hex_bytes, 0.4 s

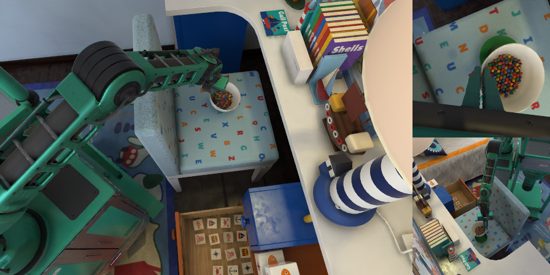R 17 949 629, 5 95 29, 92 8 -39, 5. Camera 1544, -1 92 40, 100 1 0

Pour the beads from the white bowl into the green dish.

A817148458E48A8B75FFE
